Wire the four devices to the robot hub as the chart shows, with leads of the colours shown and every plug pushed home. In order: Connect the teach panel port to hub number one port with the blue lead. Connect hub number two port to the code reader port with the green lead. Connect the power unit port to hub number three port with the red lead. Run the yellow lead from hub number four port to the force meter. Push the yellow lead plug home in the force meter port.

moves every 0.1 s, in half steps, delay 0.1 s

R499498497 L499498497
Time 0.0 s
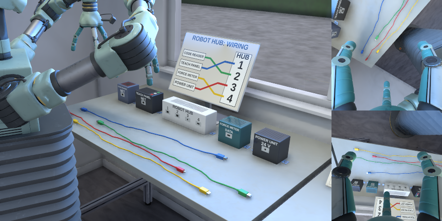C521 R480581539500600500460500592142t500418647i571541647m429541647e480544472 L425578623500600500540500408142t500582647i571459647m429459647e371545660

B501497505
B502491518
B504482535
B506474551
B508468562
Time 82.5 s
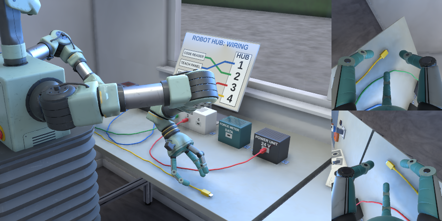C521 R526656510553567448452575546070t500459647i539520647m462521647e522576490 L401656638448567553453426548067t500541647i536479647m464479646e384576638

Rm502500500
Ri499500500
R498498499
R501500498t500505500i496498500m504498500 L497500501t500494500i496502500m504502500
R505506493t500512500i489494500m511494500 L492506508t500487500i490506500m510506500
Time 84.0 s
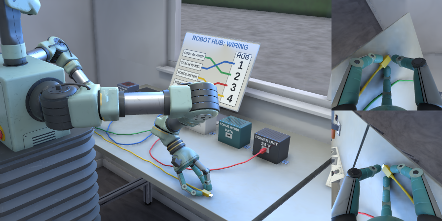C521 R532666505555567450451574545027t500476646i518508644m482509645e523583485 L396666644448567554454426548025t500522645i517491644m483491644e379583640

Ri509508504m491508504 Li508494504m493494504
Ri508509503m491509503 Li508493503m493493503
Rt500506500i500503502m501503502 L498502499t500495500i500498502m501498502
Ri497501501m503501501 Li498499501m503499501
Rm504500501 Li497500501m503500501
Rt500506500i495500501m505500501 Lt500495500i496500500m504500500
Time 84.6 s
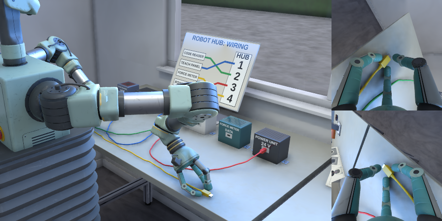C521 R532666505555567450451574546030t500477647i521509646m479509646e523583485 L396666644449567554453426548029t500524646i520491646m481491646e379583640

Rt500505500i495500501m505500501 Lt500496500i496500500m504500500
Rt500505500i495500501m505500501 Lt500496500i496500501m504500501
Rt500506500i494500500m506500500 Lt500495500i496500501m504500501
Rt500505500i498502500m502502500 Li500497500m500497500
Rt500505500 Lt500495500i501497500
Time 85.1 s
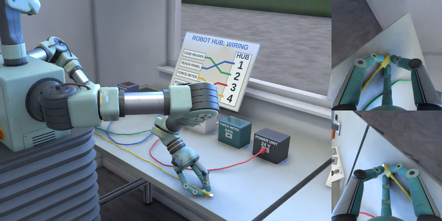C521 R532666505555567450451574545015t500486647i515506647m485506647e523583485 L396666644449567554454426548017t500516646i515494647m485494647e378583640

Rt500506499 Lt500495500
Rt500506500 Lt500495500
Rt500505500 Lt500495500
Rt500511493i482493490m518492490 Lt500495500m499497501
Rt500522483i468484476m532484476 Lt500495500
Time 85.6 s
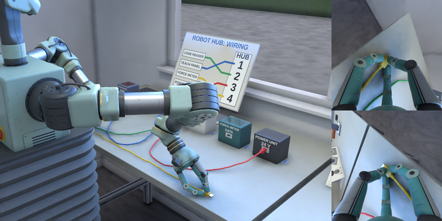C521 R532666505555567450451574545010t500493647i515506647m485506647e523583485 L395667644448567554454426548012t500509647i516493646m484493646e378583640

Rt500529476i461480465m539479464 Lt500494496i491503496m509503496
Rt500526480m539481465 Lt500484489i478511487m522511487
Rt500523482 Lt500488491i482509490m518509490
Rt500520484i464486469m536488469 Lt500489494i482509490m518509490
Rt500516487i466489472m533491473 Lt500489494i481508489m519508489
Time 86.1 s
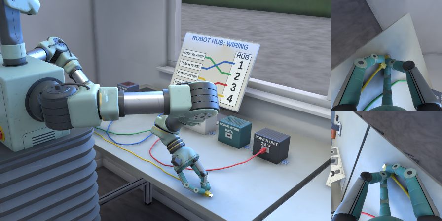C521 R532666505555567450451575545001t500503640i511498643m490496643e523583485 L395667644448567554454426548006t500504644i514494645m486494645e379583640

Rt500506497i477497484m522499485 Li480509488m521509488
Rt500502499i481500488m518503490 Lt500488493i479509487m522509487
Rt500499501i485502492m514505494 Li478510486m523510486
R501500498500500500500t500494506i489503495m511506496 L500498500t500487492i477510485m524510485
Rt500495508i484499493m516501494 Li476510484m524510484
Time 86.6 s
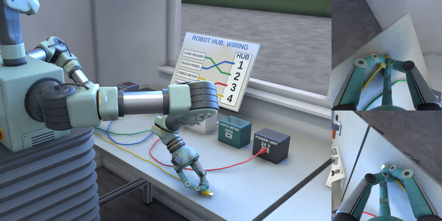C521 R532666505555567450451574545004t500513631i505495641m495493640e523583485 L395666644448567554454425548006t500503644i513495645m486494645e379583640

Rt500496508i483498492m517500493 Lt500486491i475511483m525511483
Rt500495507i487499494m513501495 Lt500485491i474511483m526511483
Rt500491509i492502498m508504498 Lt500485490i473512481m527512481
Rt500488509i497504500m503506500 Lt500511502
Rm503506500 Lt500514500
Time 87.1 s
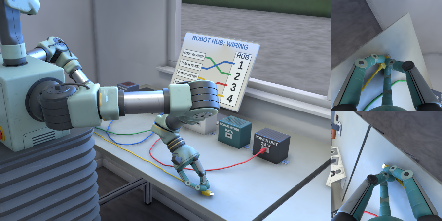C521 R532665505555567450451574546003t500514635i506497643m495494643e523582484 L395666644448567554454426548005t500503644i513495645m487494645e378583640

Lt500524506m527511481
Lt500530507i473506483m527506483
Lt500530505i473503484m527503484
Ri495503498 Lt500531502i473502485
Lt500532498
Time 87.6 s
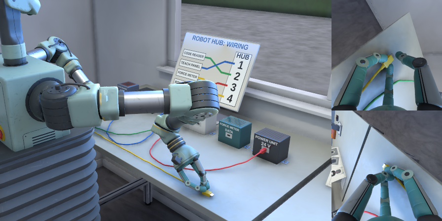C521 R532665505555567450451574546002t500512637i507498644m493496644e523582484 L395667644449567554454426548026t500537651i513501643m487501643e378583640

Lt500531495
Rm505504498 Lt500531492
Lt500530488
Lt500526488
Ri494502498m506504499 Lt500520489
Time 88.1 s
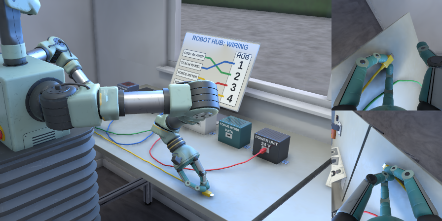C521 R532665505555567450451574546002t500512637i507498644m493497643e523582484 L395666644449567554454426548058t500585644i513501643m487501643e378583640

hold
hold
hold
hold
hold
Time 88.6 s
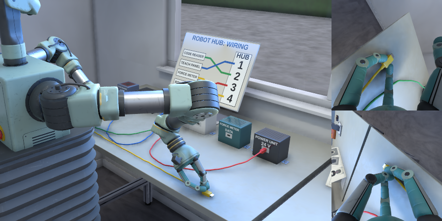C521 R532665505555567450451574546001t500511637i507498644m493497644e523582484 L395666644449567554454426548071t500605633i513501643m487501643e378583640

Rt500491507
hold
hold
R499488497i496502499m505504499
R498474499t500480509i506507502m495510502
R489450506t500461511i521516503m480518503
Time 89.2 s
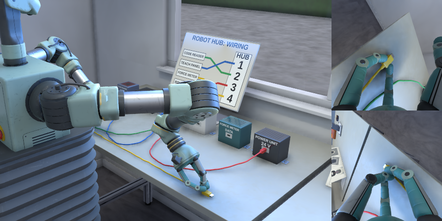C521 R532664505555567450451574546002t500511638i507498644m493497644e523582484 L395666644448567554454426548072t500605633i513501643m487501643e378583640

R479438515t500451509i528520502m472523502
R467450523498500499500t500465504i522519500m477517500
R465478527497502501500t500480499i513511500m486510500
R472502521
R486512512
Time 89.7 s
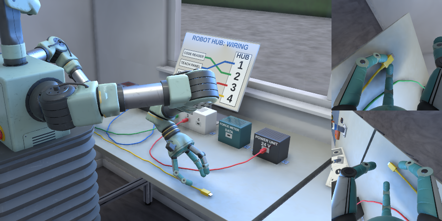C521 R527655508555567450451575545060t500464647i534519647m466518646e523575488 L395666644448567554454426548072t500605633i513501643m487501643e378583641

hold
hold
hold
hold
hold
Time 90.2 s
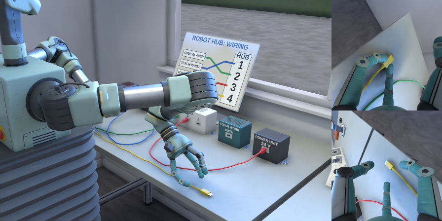C521 R526657510554567449451575545066t500459647i535521647m465520647e522577490 L395666644448567554454426548072t500605633i513501643m487501643e378583641

R504506495t500504500i496498500m504498500
R511514489500498500500t500512500i489494500m510494500
R518526482t500512500i489494500m510494500 L499498497
R523532477500496500500t500506500i496497500m504497500
R522534479t500509497i488493496m512493496
R515532485t500504500i497498500m503498500
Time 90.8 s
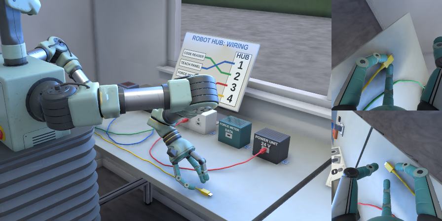C521 R528660508555567449451575545045t500470647i526516647m473516647e523580488 L395667644448567554454426548072t500605633i513501643m487501643e378583640

R508522490t500510497i487493495m512493496
R505514493t500520492i476486487m523487488
R502506496t500498501i503501501m498501501
Ri509506504m492505504
Ri512510505m490509505
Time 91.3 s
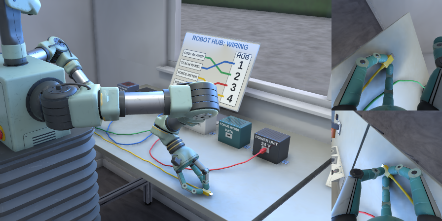C521 R531667506555567450450575544013t500487641i514505642m485505642e523583486 L395667644448567554454426548072t500605633i513501643m487501643e378583640

Ri509508504m491508504
Ri508508503m492508503
Rt500504500i501503502m500503502
Rt500505500i498501501m502501501
Rt500505500m503501501
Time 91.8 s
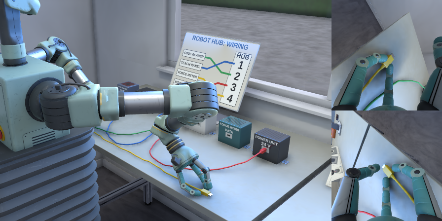C521 R531666506555567450451575544032t500474647i521510645m479510645e523583486 L395667644449567554454426548072t500605633i513501643m487501643e378583640

Rt500505500i496500501m504500501
Rt500505500i496500501m504500501
Rt500505500i496500501m505500501
Rt500505500i495500500m505500500
Rt500505500i495500500m506499500
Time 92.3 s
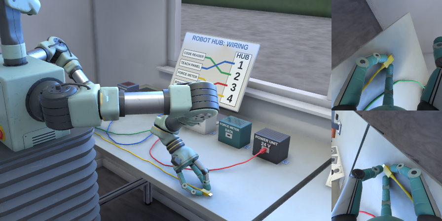C521 R531666506555567450450575544020t500483647i517507646m484507647e523583486 L395667644448567554454426548072t500605633i513501643m487501643e378583640

Rt500505500i499502500m502502500
Rt500505500m501502500
Rt500505500
Rt500505500
Rt500505500
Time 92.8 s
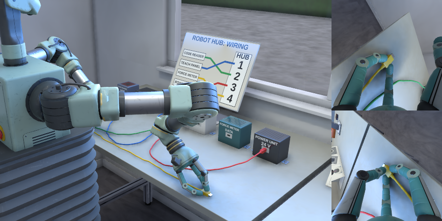C521 R531666506555567450450575544013t500490647i516507646m485506647e523583486 L395667644448567554454426548072t500605633i513501643m487501643e378583640

Rt500505497i492498497m509497496
Rt500516489i477489486m524488485
Rt500526480i465482472m536482471
Rt500526479i462481466m538481465
Rt500524481i463482467
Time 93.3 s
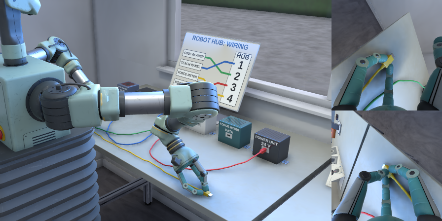C521 R531666506555566450451575544005t500497643i514505645m487504646e523583486 L395667644448567554454426548072t500605633i513501643m487501643e378583640

Rt500523483
R498500499502498501500t500520486i463486469m538483466
Rt500517487i465488471m536487469
hold
Rt500510493i475494480m526494479
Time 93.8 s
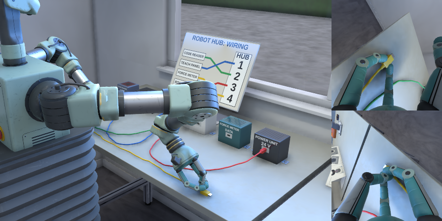C521 R531665506556567451451575545002t500510635i505493639m496492639e523583485 L395666644449567554453426548072t500605633i513501643m487501643e378583640

Rt500504497i480499487m521500486
Rt500501499i484502491m517503491
R501500498500500500500t500496504i485502493m516502492
Rt500496508i482498492m519499491
Rt500497507i481497490m520498489
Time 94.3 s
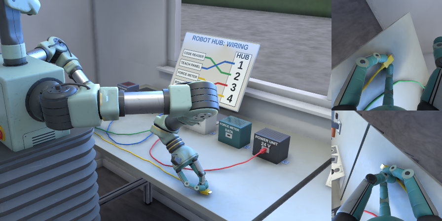C521 R531665506556567451450574545005t500514632i506495640m495493640e523583485 L395667645448567553454426548072t500605633i513501643m487501643e378583640

Rt500497506i484499492m517500491
Rt500494507i489502495m512502495
Rt500489509i496506500m505506500
Rt500487510i500507502m501508502
R502500496t500488508i499506500m502507500
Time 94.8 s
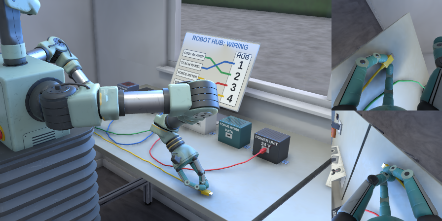C521 R531665506556567451450574545004t500514636i507497643m494494643e523582485 L395667644449567554454426548072t500605633i513501643m487501643e378583640

Ri498504499m503505499
Ri496503499
hold
Rm505503499
hold
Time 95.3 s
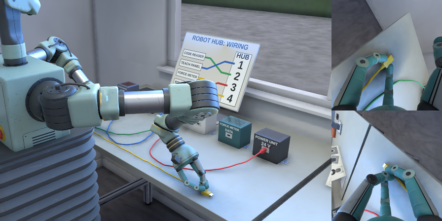C521 R531665506556567451450574545002t500512637i508499644m493497644e523582485 L395667644449567554454426548072t500605633i513501643m487501643e378583640

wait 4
Ri495502498
hold
hold
R499488497t500490507i497502499m503501499
R496472498t500480509i505507501m494507501
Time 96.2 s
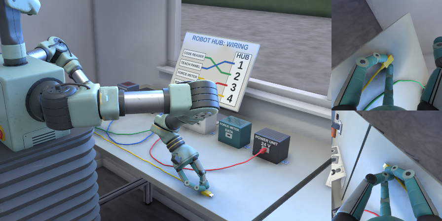C521 R531665506556567451450574545002t500511638i508499644m493497644e523582485 L395667644449567554454426548072t500605633i513501643m487501643e378583640

R489448506t500462511i520515503m479516503
R479436515t500451508i527519502m471521502
R469450524t500460505i521518501
R465476527498502499500t500481499m487512500
R472500521t500494498
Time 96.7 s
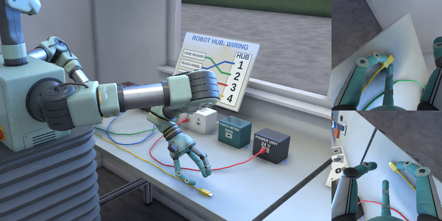C521 R528655509556567451450574545058t500463648i532517646m467515646e523575486 L395666644448567554454426548072t500605633i513501643m487501643e378583640

R485510511
R495508502t500498499
Rt500498500
hold
hold
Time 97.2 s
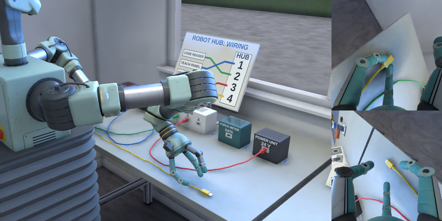C521 R525656511555566450451575545066t500459646i535521646m465520646e522577491 L395667644448567554454426548072t500605633i513501643m487501643e378583640

R498498499
R501500498t500503500i497498500m503498500
R505506493t500511500i490494500m510494500
R512514486
R520526478t500511500i490494500m510495500
R526534474501500503500t500503500i496497499m505497499
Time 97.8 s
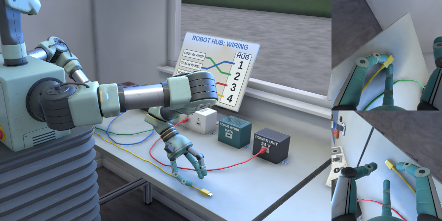C521 R527658510556566450451575545047t500468646i527516646m473515646e522578490 L395667644448567554454426548072t500605633i513501643m487501643e378583640

R523538477t500514496i483490493m518490493
R518532482t500501500i498499500m503499500
R509524489t500513495i485491493m515491493
R505514493t500496502i505503503m494503503
Ri506503503m493504503
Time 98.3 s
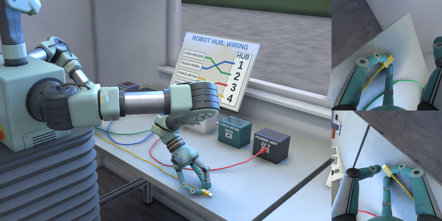C521 R531665506555567450450574545025t500477644i517510644m484509644e523583485 L395667644448567554454426548072t500605633i513501643m487501643e378583640

R499502497i509506505m490507505
Ri507505503
Ri506506503m493506503
Ri506507503m493507503
Rt500503500i500503502m500503502
Rt500504500i498501501m502501501
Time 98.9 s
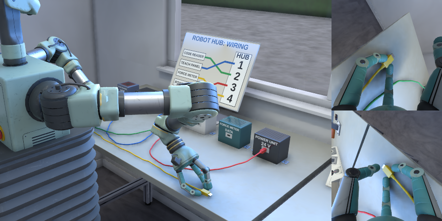C521 R531666506555567450450574545031t500474646i520509646m480509646e523583485 L395667644449567554454426548072t500605633i513501643m487501643e378583640

Ri497500501m503500501
Rt500504501i496500501m504500501
Rt500504501i495500501m504500501
Rt500504500i495500500m505500500
Rt500506500i495500500m505500500
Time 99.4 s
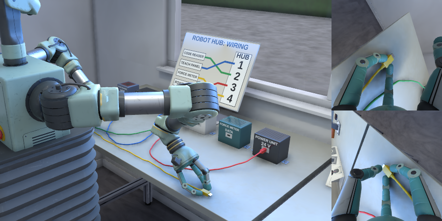C521 R531666506555567450450574545021t500480647i516507647m484507647e523583485 L395667644448567554454426548072t500605633i513501643m487501643e378583640

Rt500506500i499502500m501502500
Rt500505500i499502500m501502500
Rt500506500
Rt500506500
Rt500505500
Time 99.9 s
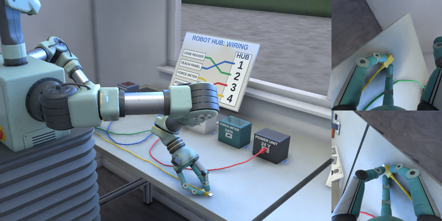C521 R531666506555567450450574545014t500488647i515506646m485506646e523584485 L395667644448567554454426548072t500605633i513501643m487501643e378583640

Rt500506500
Rt500506497i492498497m509498497
Rt500517488i476489485m524489485
Rt500527479i465482471m535482471
Rt500527479i462481466m538481466
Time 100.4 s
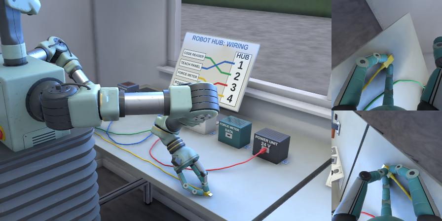C521 R531666506555567450450574545006t500496644i514505646m486505646e523584485 L395667644448567554454426548072t500605633i513501643m487501643e378583640

R498500499t500524482
R498502499t500522483
Rt500521484
hold
hold
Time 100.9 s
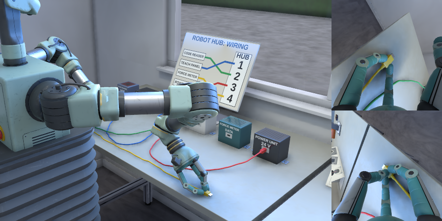C521 R531666506555567450451574545001t500499642i513500644m487502645e523584485 L395667644449567554454426548072t500605633i513501643m487501643e378583640

R499506497t500520484i465488470m535487470
hold
hold
R499508497
hold
R499510497
hold
hold
hold
R499512497
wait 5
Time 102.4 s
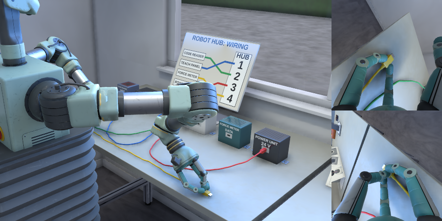C521 R531666506555567450451575545001t500501641i513497644m488498644e523584485 L395667644449567554453426548072t500605633i513501643m487501643e378583640

hold
Rt500488503i471492479m529491479
Rt500485502
Rt500475509
Rt500471509i471497481m528497481
Rt500470508
Rt500469503i471500482m528500482
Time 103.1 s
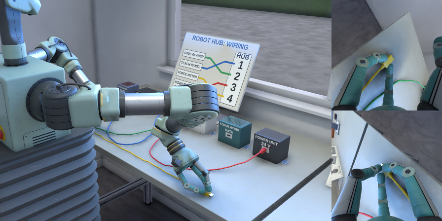C521 R531668506555567450450574545022t500473649i512491642m488491642e523585485 L396667644448567554454426548072t500605633i513501643m487501643e378583640

Rt500469500m525500486
Rt500469497
Rt500469494i472500482
Rt500469490
Rt500470487
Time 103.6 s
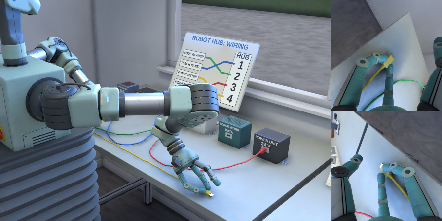C521 R531668506555567450450574545053t500426647i512491642m487491642e523584485 L395667644449567554454426548072t500605633i513501643m487501643e378583640

Rt500477488
hold
Rt500491495i493502496m504502498
Rt500493496i509505499m491505499
Rt500493496
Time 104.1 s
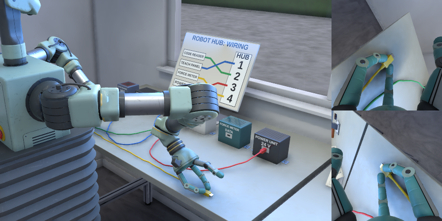C521 R531668506555567450450574545072t500398634i512492641m487492642e523584485 L395667644448567554454426548072t500605633i513501643m487501643e378583640

Rt500493496i509504499m491505499
Rt500493495i511509502m490509501
Rt500493494i506512504m494512504
Rt500494494i502513505m498512505
Ri498509504m502509504
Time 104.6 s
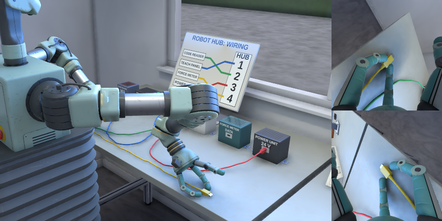C521 R532668505555567450450574545092t500387626i524503642m475502642e523585485 L395667644448567554454426548072t500605633i513501643m487501643e378583640

R498500499t500497497i494514504m506515504
Ri493515504m506515504
Ri494516504m506516504
Ri497518504m503518504
Ri500519503m500519503
